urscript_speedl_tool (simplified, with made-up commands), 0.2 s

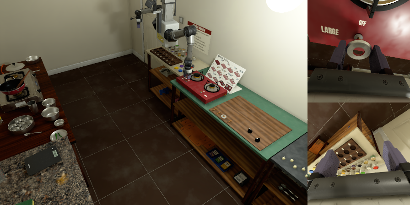R -221 1027 2989, 0 100 0, -7 0 100, 94. L 357 1252 1994, 0 100 0, 57 0 -82, 51. Base. Camera 2165, -1 63 78, 100 1 0

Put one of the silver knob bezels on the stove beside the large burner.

right: speedl(in_tool([0.000, 0.000, 0.000, 0.00, 0.00, 0.00]), a=5)
right: rq_move(0)
left: speedl(in_tool([-0.003, -0.003, 0.114, 0.00, 0.00, 0.00]), a=5)
left: rq_move(130)
set_base([0.000, 0.000, 0.00])
